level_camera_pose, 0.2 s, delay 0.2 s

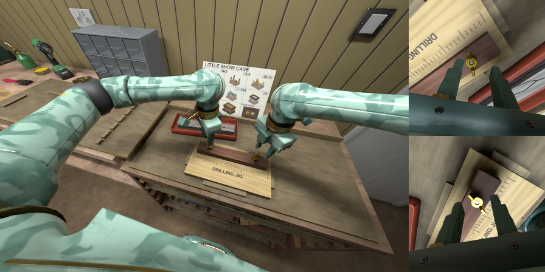R 207 400 270, 1 100 0, 40 0 -92, 38. L 10 397 322, 1 100 -1, -40 1 92, 38. Base. Head 17 50. Camera 524, 0 77 64, 100 0 0
R552600318501600500540500408038 L502599331501600499460501592038 B500500500 E500500

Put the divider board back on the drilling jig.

R567594320501600501565500424038 L483593336501600500433501575038
